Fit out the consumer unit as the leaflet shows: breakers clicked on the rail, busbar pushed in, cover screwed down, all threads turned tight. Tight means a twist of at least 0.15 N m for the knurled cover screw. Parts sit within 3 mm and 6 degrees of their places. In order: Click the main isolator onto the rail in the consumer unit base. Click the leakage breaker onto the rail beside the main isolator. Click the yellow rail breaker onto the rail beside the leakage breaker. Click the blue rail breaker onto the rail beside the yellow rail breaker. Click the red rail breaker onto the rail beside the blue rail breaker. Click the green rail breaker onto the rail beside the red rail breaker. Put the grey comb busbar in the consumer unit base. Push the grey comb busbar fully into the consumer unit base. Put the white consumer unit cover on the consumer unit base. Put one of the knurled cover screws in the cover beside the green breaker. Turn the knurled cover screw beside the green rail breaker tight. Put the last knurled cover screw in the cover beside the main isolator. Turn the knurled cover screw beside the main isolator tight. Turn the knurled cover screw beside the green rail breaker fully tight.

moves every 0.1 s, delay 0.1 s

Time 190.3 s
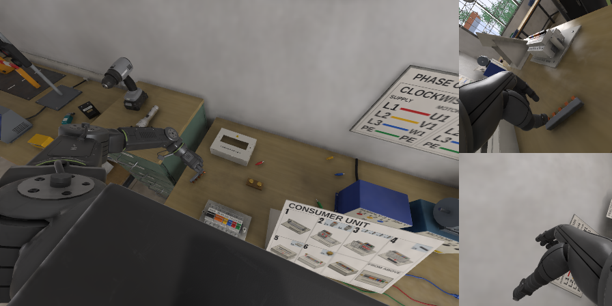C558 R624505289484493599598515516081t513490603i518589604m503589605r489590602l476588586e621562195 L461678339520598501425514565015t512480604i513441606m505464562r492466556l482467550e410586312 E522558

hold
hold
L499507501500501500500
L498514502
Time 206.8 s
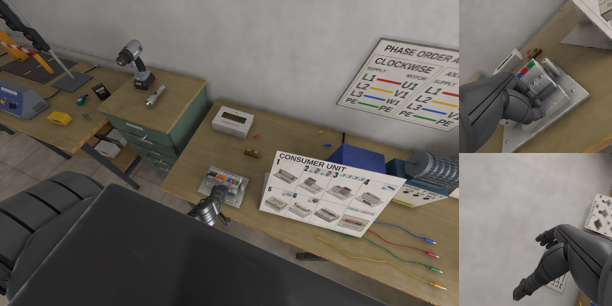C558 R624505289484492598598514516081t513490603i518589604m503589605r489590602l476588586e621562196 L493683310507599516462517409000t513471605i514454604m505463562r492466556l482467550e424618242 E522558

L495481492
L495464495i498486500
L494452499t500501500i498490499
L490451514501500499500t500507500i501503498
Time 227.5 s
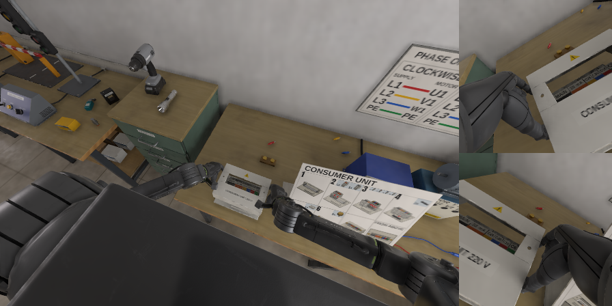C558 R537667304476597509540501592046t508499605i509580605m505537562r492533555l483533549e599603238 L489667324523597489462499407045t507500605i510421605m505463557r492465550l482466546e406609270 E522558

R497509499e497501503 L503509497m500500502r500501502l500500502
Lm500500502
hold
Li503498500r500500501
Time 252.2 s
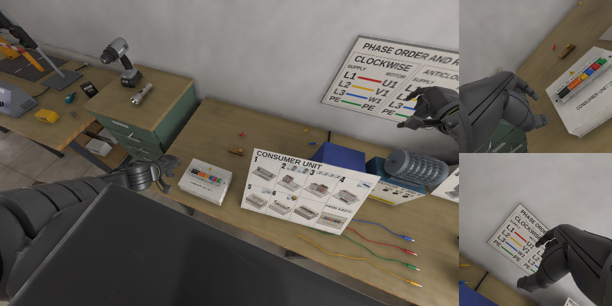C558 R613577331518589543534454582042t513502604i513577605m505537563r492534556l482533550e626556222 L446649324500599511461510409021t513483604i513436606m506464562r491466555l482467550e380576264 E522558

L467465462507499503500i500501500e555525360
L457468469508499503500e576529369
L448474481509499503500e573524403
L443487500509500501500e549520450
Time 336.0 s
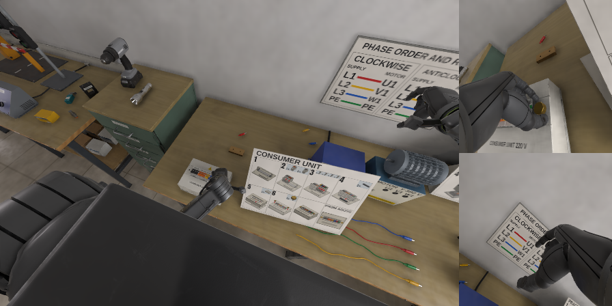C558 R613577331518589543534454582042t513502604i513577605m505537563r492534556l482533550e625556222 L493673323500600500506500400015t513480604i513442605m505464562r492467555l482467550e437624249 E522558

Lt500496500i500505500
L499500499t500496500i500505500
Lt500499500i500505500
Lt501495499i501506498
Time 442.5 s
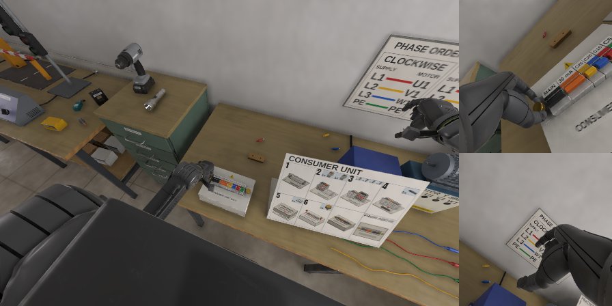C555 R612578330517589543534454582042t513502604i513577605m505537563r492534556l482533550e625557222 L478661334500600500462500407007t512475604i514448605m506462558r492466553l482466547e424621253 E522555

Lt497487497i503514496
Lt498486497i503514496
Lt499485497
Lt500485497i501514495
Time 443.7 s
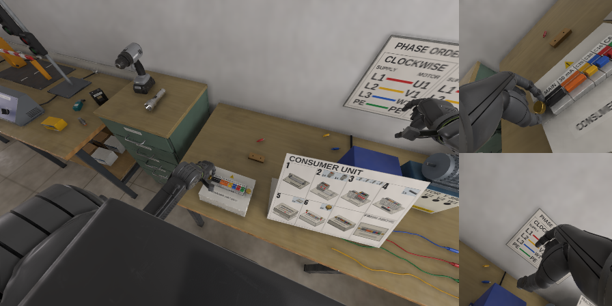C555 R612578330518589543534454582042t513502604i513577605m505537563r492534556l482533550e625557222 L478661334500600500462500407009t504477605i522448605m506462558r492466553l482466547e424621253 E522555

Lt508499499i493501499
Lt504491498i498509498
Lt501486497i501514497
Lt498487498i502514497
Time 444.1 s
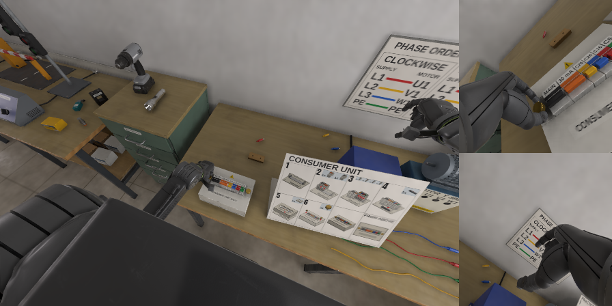C555 R612578330518589543534454582042t513502604i513577605m505537563r492534556l482533550e625557222 L478661334500600500462500407008t514476604i513447605m506462558r492466553l482466547e424621252 E522555

Lt497489497
Lt497489497
Lt497488496i503513495
Lt497487497i504514495
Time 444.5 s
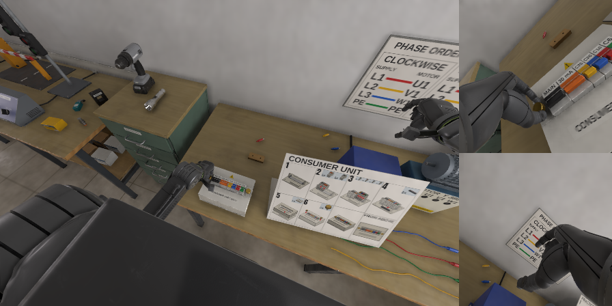C555 R612578330517589543534454582042t513502604i513577605m505537563r492534556l482533550e625557222 L478661334500600500462500407007t512475604i513448606m506462558r492466553l482466547e424621253 E522555

hold
Lt498485497i502514495
Li501514496
Lt501485497
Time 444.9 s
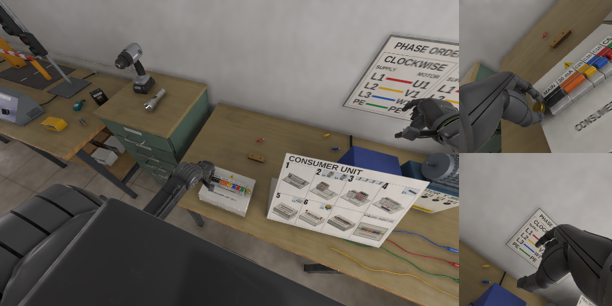C555 R612578330518589543534454582042t513502604i513577605m505537563r492534556l482533550e625557222 L478661334500600500462500407005t507474605i520450605m506462558r492466553l482466547e424621253 E522555

Lt496497500i503502500
Lt495499500i503499500
Lt494501500i505498500
Lt498503500i503496500
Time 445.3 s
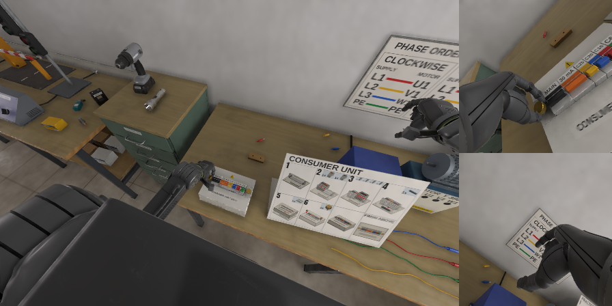C555 R612578330518589543534454582042t513502604i513577605m505537563r492534556l482533550e625557222 L478661334500600500463500407002t500473605i524453605m506462558r492466553l482466547e424621252 E522555

Lt504506500i498493500
Lt511507499i492491500
Lt513505500i489492501
Lt510501499i491498500
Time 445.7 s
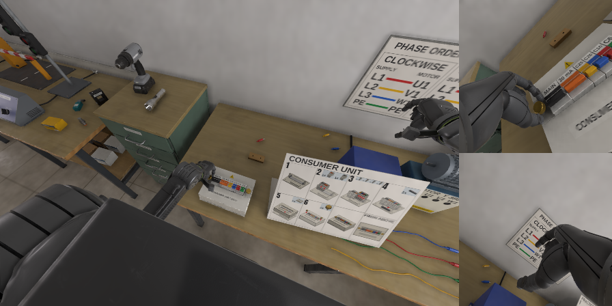C555 R612578330518589543534454582042t513502604i513577605m505537563r492534556l482533550e625557222 L478661334500600500462500407012t507478605i519446605m506462558r492466553l482466547e424621253 E522555

Lt505494499i496506499
Lt502488497i501512497
Lt501486497i502514497
L499500499t498489498
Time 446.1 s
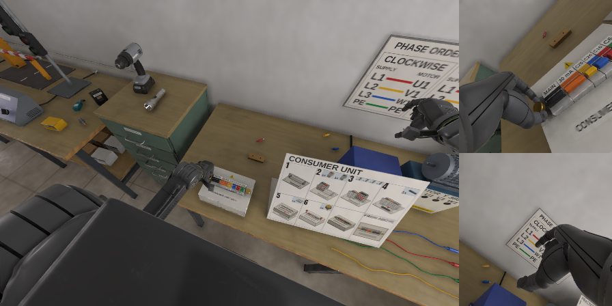C555 R612578330518589543534454582042t513502604i513577605m505537563r492534556l482533550e625557222 L478661334500600500462500407008t514475604i513448605m506462558r492466553l482466547e424621252 E522555

Lt497489497i502513496
Lt497488497
Lt497488497i503513496
Lt497487497i503514496
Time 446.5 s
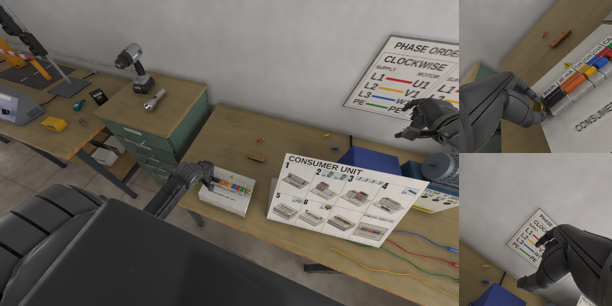C555 R612578330517589543534454582042t513502604i513577605m505537563r492534556l482533550e625557222 L478661334500600500462500407007t512475604i514448606m506462558r492466553l482466547e424621253 E522555

Lt497486497i503514496
Lt498485497i502514495
Lt500485497
Lt502485497i499513495
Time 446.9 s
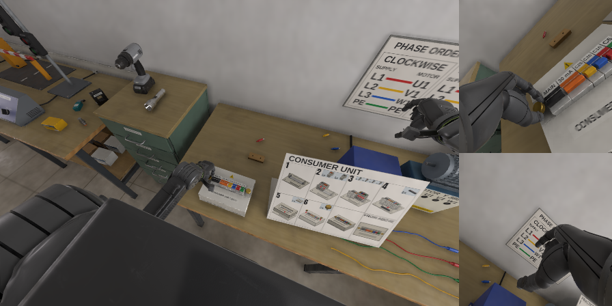C555 R612578330518589543534454582042t513502604i513577605m505537563r492534556l482533550e625557222 L478661334500600500462500407004t506473605i521451606m506462558r492466553l482466547e424621253 E522555

Lt496498500i503500500
Lt494501500i505498500
Lt495502499i504497500
Lt501505499i500494500
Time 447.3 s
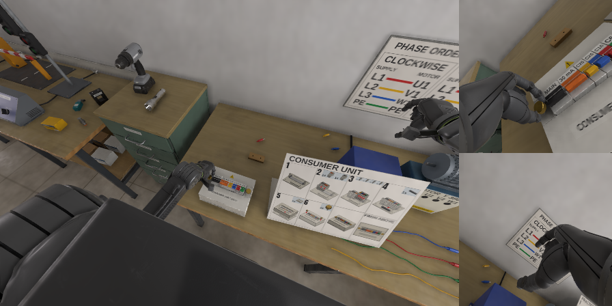C555 R612578330518589543534454582042t513502604i513577605m505537563r492534556l482533550e625557222 L478661334500600500463500407003t501473605i524453605m506462558r492466553l482466547e424621252 E522555

Lt507507500i494491501
Lt512506500i489491501
Lt512503500i490496501
Lt508497499i495503499
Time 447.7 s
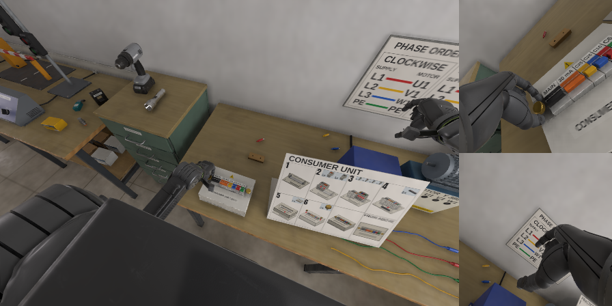C555 R612578330518589543534454582042t513502604i513577605m505537563r492534556l482533550e625557222 L478661334500600500462500407013t509479605i516444606m506462558r492466553l482466547e424621253 E522555

Lt503490498i499510498
Lt501486497i502514496
Lt498488498i502513497
Lt497489497
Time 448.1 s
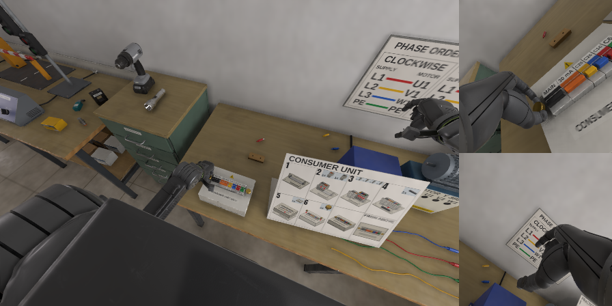C555 R612578330518589543534454582042t513502604i513577605m505537563r492534556l482533550e625557222 L478661334500600500462500407007t514475604i513448605m506462558r492466553l482466547e424621252 E522555

Lt497489497i502513496
Lt497488497i503513496
Lt497487497i503514495
Lt498486497i503514495
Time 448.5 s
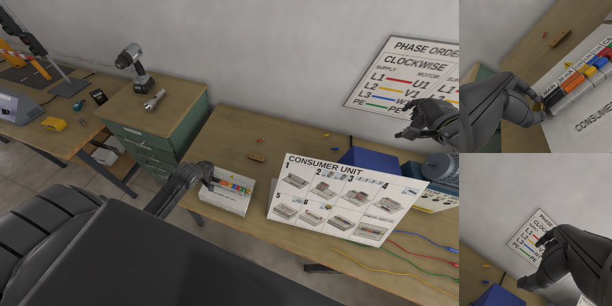C555 R612578330518589543534454582042t513502604i513577605m505537563r492534556l482533550e625557222 L478661334500600500462500407007t511475604i516448606m506462558r492466553l482466547e424621253 E522555

Lt499485497
Lt500485497i501514496
Lt501485497
Lt496497500i503502500
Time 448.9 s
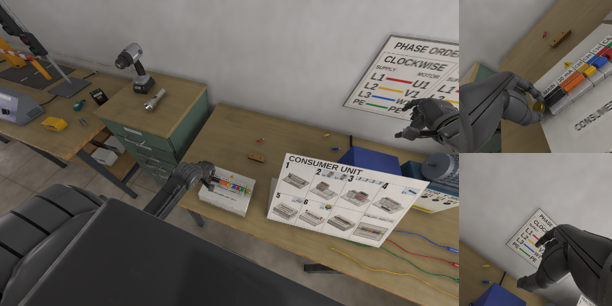C555 R612578330518589543534454582042t513502604i513577605m505537563r492534556l482533550e625557222 L478661334500600500463500407003t506473605i522452606m506462558r492466553l482466547e424621253 E522555

Lt494500500i504499500
Lt493501499i504498499
Lt498503499i501495500
Lt505506499i496492500
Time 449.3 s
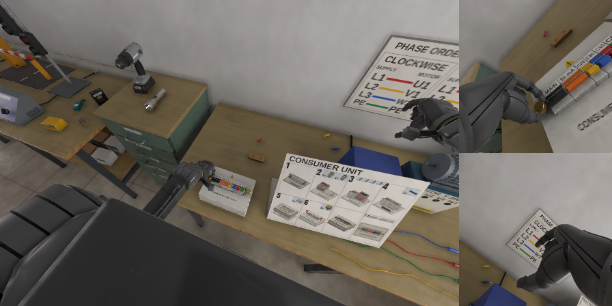C555 R612578330518589543534454582042t513502604i513577605m505537563r492534556l482533550e625557222 L478661334500600500463500407003t499474604i524453604m506462558r492466553l482466547e424621252 E522555

Lt512507500i491491501
Lt513505500i489493501
Lt509500500i492500500
Lt504493499i497507499
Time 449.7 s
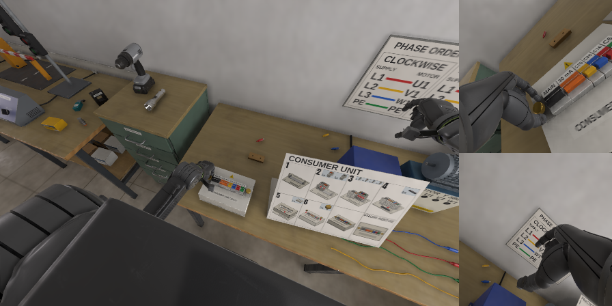C555 R612578330517589543534454582042t513502604i513577605m505537563r492534556l482533550e625557222 L478661334500600500462500407014t512480604i514444606m506462558r492466553l482466547e424621253 E522555

Lt501487497i501514497
Lt501486497i502514497
Lt498489497i502513496
Li503513496
Lt497488497
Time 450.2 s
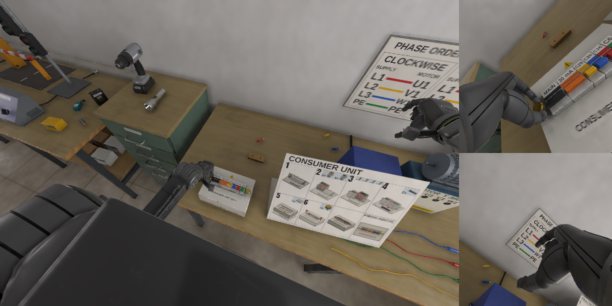C555 R612578330518589543534454582042t513502604i513577605m505537563r492534556l482533550e625557222 L478661334500600500462500407007t513475604i513448606m506462558r492466553l482466547e424621253 E522555

Lt497487497i504513495
Lt497486497i503514495
Li502514495
Lt500485497i501514496
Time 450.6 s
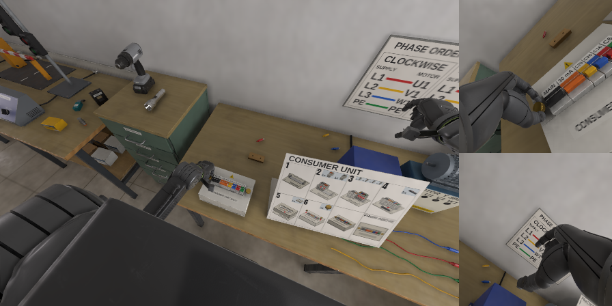C555 R612578330518589543534454582042t513502604i513577605m505537563r492534556l482533550e625557222 L478661334500600500462500407006t509474604i518449605m506462558r492466553l482466547e424621253 E522555

hold
Li499513496
Lt495499500i503500500
Lt493501500i505498500
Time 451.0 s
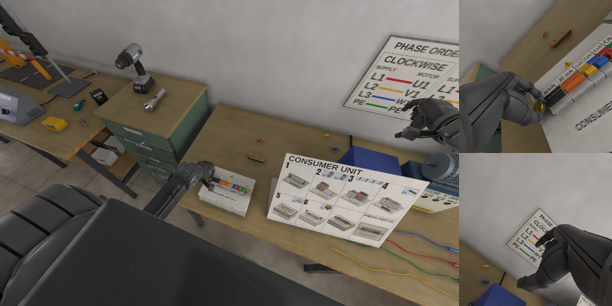C555 R612578330518589543534454582042t513502604i513577605m505537563r492534556l482533550e625557222 L478661334500600500462500407003t506473605i522452606m506462558r492466553l482466547e424621253 E522555

Lt494502500i503497500
Lt502505500i499493500
Lt509506499i493491500
Lt513506499i489491500
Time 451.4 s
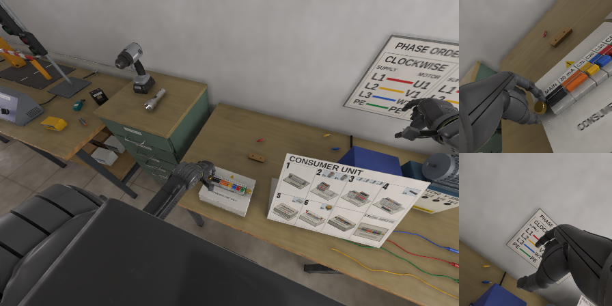C555 R612578330518589543534454582042t513502604i513577605m505537563r492534556l482533550e625557222 L478661334500600500463500407005t500475605i524452605m506462558r492466553l482466547e424621252 E522555

Lt511502499i491497500
Lt506496499i495504499
Lt503489498i500511498
Lt501486497i502514497
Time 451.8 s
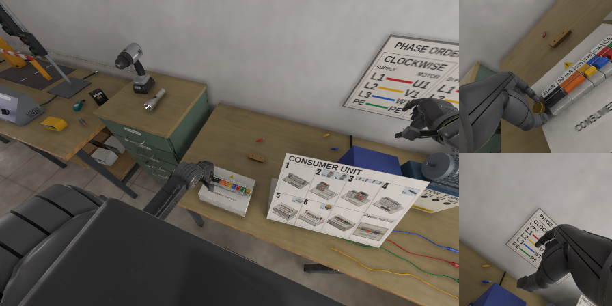C555 R612578330518589543534454582042t513502604i513577605m505537563r492534556l482533550e625557222 L478661334500600500462500407012t513478604i513445605m506462558r492466553l482466547e424621253 E522555

Lt498488498i502513497
hold
Lt497488497i502513496
Li503513496
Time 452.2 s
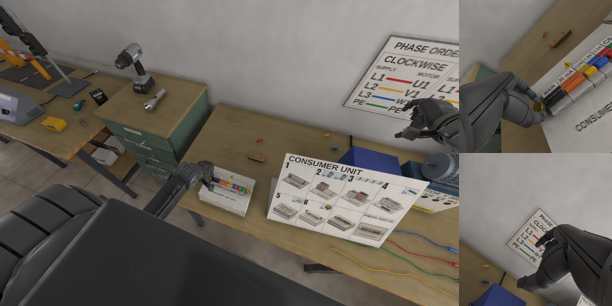C555 R612578330518589543534454582042t513502604i513577605m505537563r492534556l482533550e625557222 L478661334500600500462500407007t513475604i514448605m506462558r492466553l482466547e424621253 E522555

Lt497487497i503514496
Lt498486497i503514496
hold
Lt500485497i501514495
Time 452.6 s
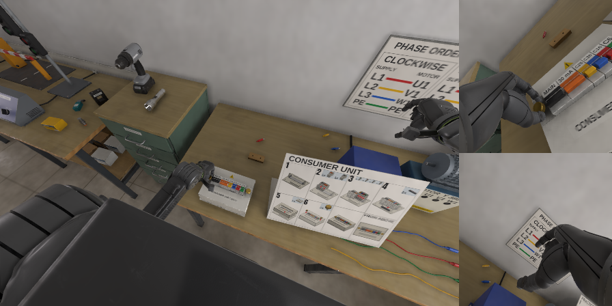C555 R612578330518589543534454582042t513502604i513577605m505537563r492534556l482533550e625557222 L478661334500600500462500407006t509474605i518449606m506462558r492466553l482466547e424621253 E522555

Lt501485497
Lt495498500i503501500
Lt493500500i504498500
Lt494501499
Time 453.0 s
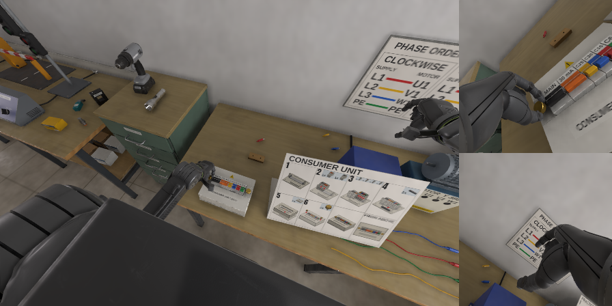C555 R612578330518589543534454582042t513502604i513577605m505537563r492534556l482533550e625557222 L478661334500600500463500407003t504473605i523452605m506462558r492466553l482466547e424621253 E522555

Lt500504499i501495500
Lt506506499i495492500
Lt512507500i490491501
Lt512505500i489493501
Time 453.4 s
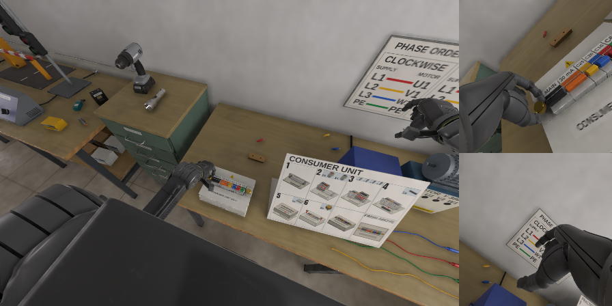C555 R612578330518589543534454582042t513502604i513577605m505537563r492534556l482533550e625557222 L478661334500600500463500407007t502476604i523450605m506462558r492466553l482466547e424621252 E522555

Lt508499500i493501500
Lt504491498i499509498
Lt502486498i502514497
Lt498487497i502514496
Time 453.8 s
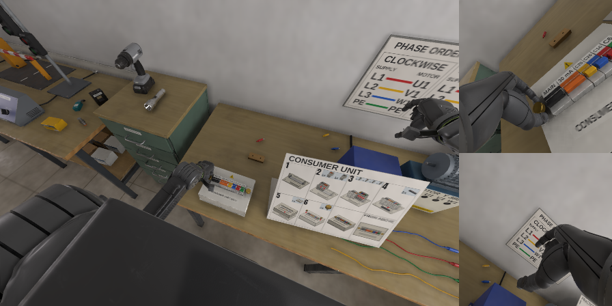C555 R612578330518589543534454582042t513502604i513577605m505537563r492534556l482533550e625557222 L478661334500600500462500407010t514477604i513446605m506462558r492466553l482466547e424621252 E522555

hold
Li502513496
Lt497488497i503513496
Lt497487497i504514496
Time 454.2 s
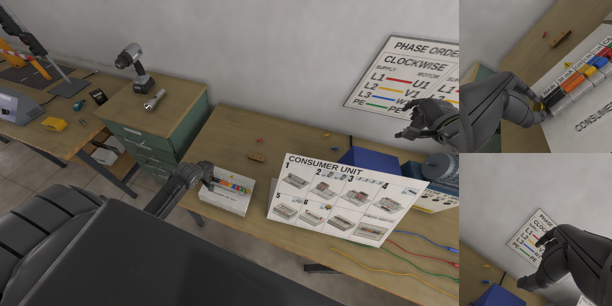C555 R612578330517589543534454582042t513502604i513577605m505537563r492534556l482533550e625557222 L478661334500600500462500407007t513475604i513448605m506462558r492466553l482466547e424621253 E522555

Lt497486497
Lt498485497i503514496
Li501514495
Lt501485497
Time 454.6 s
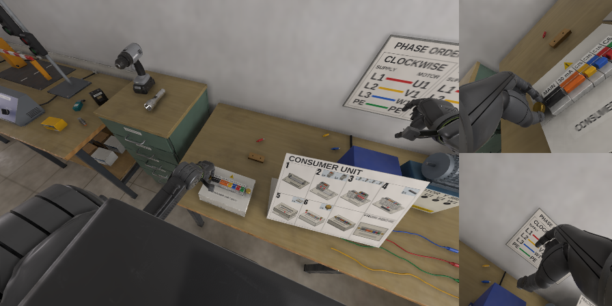C555 R612578330518589543534454582042t513502604i513577605m505537563r492534556l482533550e625557222 L478661334500600500462500407005t507474605i519450606m506462558r492466553l482466547e424621253 E522555

Lt496497500i502502500
Lt495500500i503499500
Lt494501500i505498500
Lt498503500i503496500
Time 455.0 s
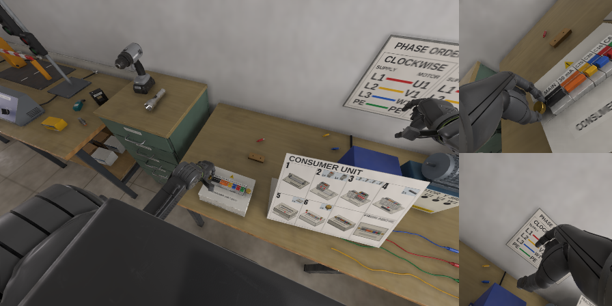C555 R612578330518589543534454582042t513502604i513577605m505537563r492534556l482533550e625557222 L478661334500600500463500407003t502473605i523452605m506462558r492466553l482466547e424621253 E522555

Lt504506499i498493500
Lt511507500i492491501
Lt513505500i489492501
Lt510501500i491498500
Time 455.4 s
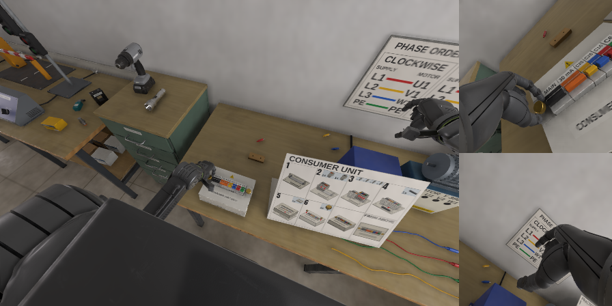C555 R612578330518589543534454582042t513502604i513577605m505537563r492534556l482533550e625557222 L478661334500600500462500407010t504477605i521447605m506462558r492466553l482466547e424621253 E522555

Lt505494499i496506499
Lt502488497i500512497
Lt501486497i502514497
L499500499t497488497i502513496
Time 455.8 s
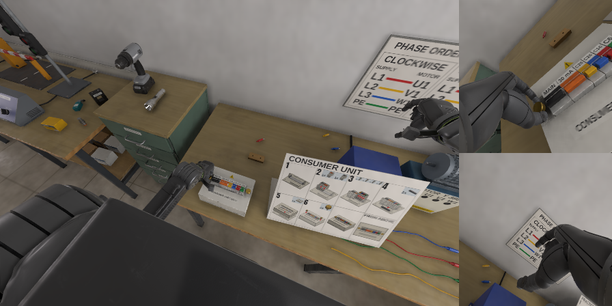C555 R612578330518589543534454582042t513502604i513577605m505537563r492534556l482533550e625557222 L478661334500600500462500407008t514476604i513447605m506462558r492466553l482466547e424621252 E522555

hold
Lt497488497i503513496
Lt497487497i504513496
Li504514496
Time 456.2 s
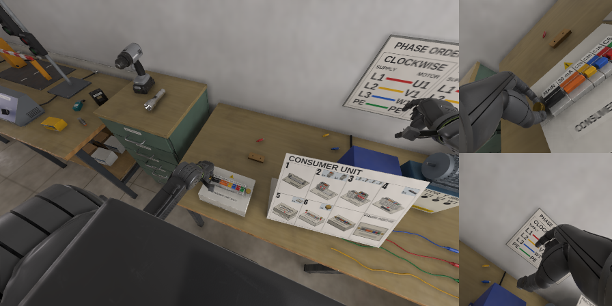C555 R612578330517589543534454582042t513502604i513577605m505537563r492534556l482533550e625557222 L478661334500600500462500407007t512475604i513448605m506462558r492466553l482466547e424621253 E522555

Lt498486497
Lt499485497i501514496
hold
Lt502485497i499513495
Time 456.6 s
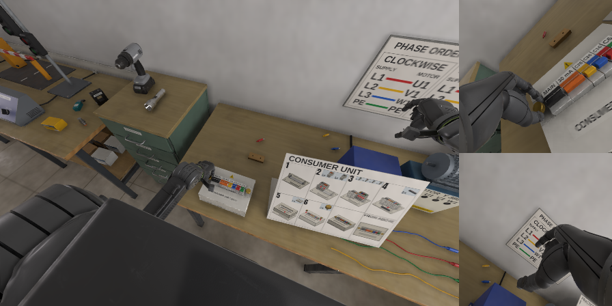C555 R612578330518589543534454582042t513502604i513577605m505537563r492534556l482533550e625557222 L478661334500600500462500407004t506473605i520451606m506462558r492466553l482466547e424621253 E522555

Lt496498500i504501500
Lt494501500i505498500
Li504497500
Lt501505500i500494500
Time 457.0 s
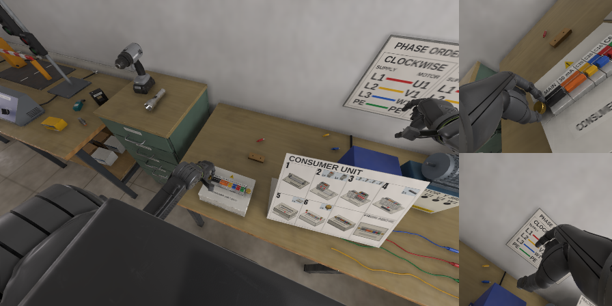C555 R612578330518589543534454582042t513502604i513577605m505537563r492534556l482533550e625557222 L478661334500600500463500407002t501473605i523453606m506462558r492466553l482466547e424621253 E522555

Lt508507499i494491500
Lt513506500i490491501
Lt512503499i490495500
Lt507497499i494503499
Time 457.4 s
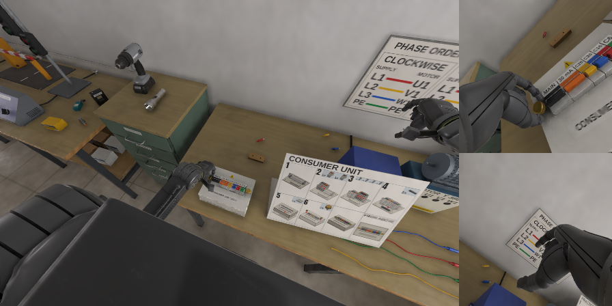C555 R612578330518589543534454582042t513502604i513577605m505537563r492534556l482533550e625557222 L478661334500600500462500407012t507478605i519445605m506462558r492466553l482466547e424621253 E522555

Lt503490498i499510498
Lt501486497i502514497
Lt498488498i502514497
hold
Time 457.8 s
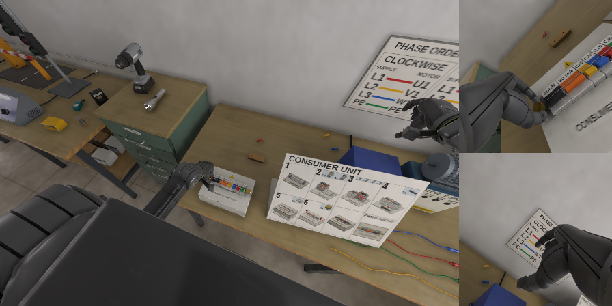C555 R612578330518589543534454582042t513502604i513577605m505537563r492534556l482533550e625557222 L478661334500600500462500407007t514475604i513448605m506462558r492466553l482466547e424621252 E522555

Lt497489497i502513496
Lt497488496i503513495
Lt497487496i504514495
Lt498486497
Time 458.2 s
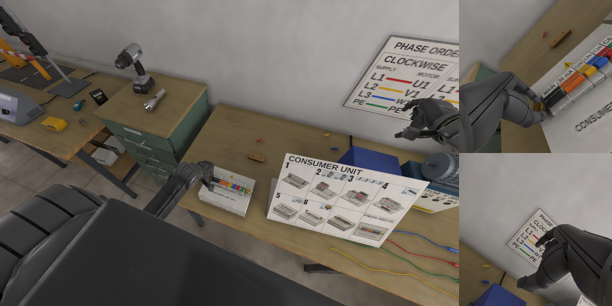C555 R612578330517589543534454582042t513502604i513577605m505537563r492534556l482533550e625557222 L478661334500600500462500407007t512475604i514448606m506462558r492466553l482466547e424621253 E522555

Lt499485497i503514496
Li501514496
Lt501485497i500514496
Lt496497500i503502500
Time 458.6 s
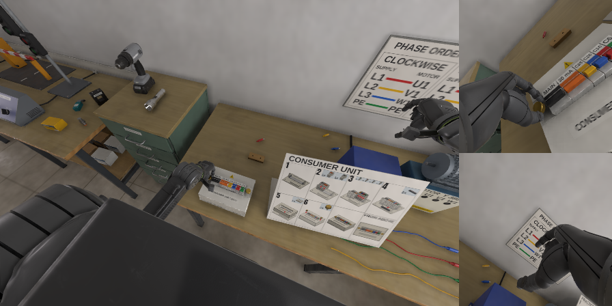C555 R612578330518589543534454582042t513502604i513577605m505537563r492534556l482533550e625557222 L478661334500600500462500407004t506473605i521451606m506462558r492466553l482466547e424621253 E522555

Lt494500500i504499500
Lt494501500i504498500
Lt499503500i502495500
Lt505506500i496492500
